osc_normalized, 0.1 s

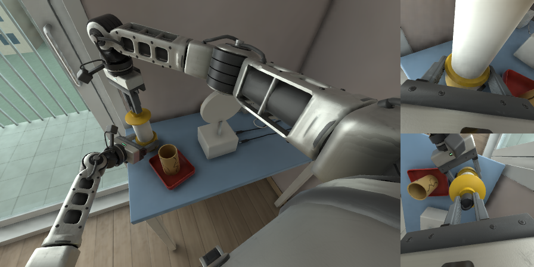R 569 -70 190, 0 0 -100, 94 34 0, 24. L 570 -72 35, 47 -80 -38, -86 -51 0, 79. Base. Head -30 47. Camera 108 -40 516, 58 -34 -74, -50 -86 0

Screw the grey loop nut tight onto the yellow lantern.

[-0.004, 0.004, 0.000, -0.004, -0.009, -0.323, 1.00, 0.000, 0.000, 0.000, 0.000, 0.000, 0.000, -0.26, 0.000, 0.000, 0.000, 0.000, 0.000]
